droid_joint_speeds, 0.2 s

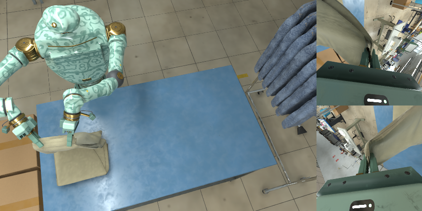R joints 101 50 -64 96 -124 79 110, 632 -214 417, 70 38 -61, -68 9 -73, 6. L joints 98 -10 -45 58 72 -102 -22, 659 -92 415, 63 -34 -70, 70 -13 70, 6. Torso joints 307. Base. Camera 1048 144 1497, -39 16 -91, 28 96 6

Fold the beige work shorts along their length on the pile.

[0.00, 0.00, 0.00, -0.01, -0.01, -0.01, -0.01, 0.94, 0.00, 0.00, 0.00, -0.02, -0.02, 0.04, -0.02, 0.94, 0.000, 0.000, 0.000, 0.00]
